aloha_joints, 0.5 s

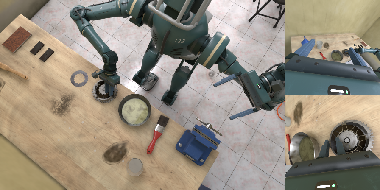R joints 77 52 -83 127 -129 68 85, 469 -127 57, 56 25 -79, 0 -95 -31, 22. L joints 56 79 20 115 -68 87 16, 321 338 469, 80 -53 -29, -53 -84 6, 110. Torso joints 364. Camera 621 208 1130, -22 -16 -96, -58 81 0
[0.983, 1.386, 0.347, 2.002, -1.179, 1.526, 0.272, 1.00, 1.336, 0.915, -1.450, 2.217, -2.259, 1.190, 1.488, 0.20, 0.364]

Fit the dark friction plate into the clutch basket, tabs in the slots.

[0.984, 1.388, 0.343, 2.003, -1.178, 1.522, 0.272, 1.00, 1.347, 0.892, -1.459, 2.205, -2.263, 1.228, 1.478, 0.00, 0.364]
